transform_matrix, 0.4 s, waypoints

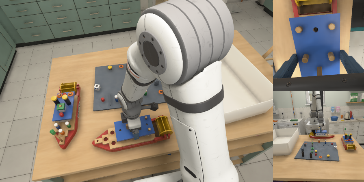R 385 136 104, 0 0 -100, -100 -2 0, 91. Base. Camera 49 156 796, 60 -8 -79, -18 -98 -5
matrix: 0.023 -1.000 -0.003 0.385 -1.000 -0.023 -0.003 0.136 0.003 0.004 -1.000 0.104; gripper: 0.091
base: 0.000 0.000 0.000

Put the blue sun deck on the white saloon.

matrix: 0.015 -1.000 0.003 0.386 -1.000 -0.015 0.002 0.136 -0.002 -0.003 -1.000 0.094; gripper: 0.078
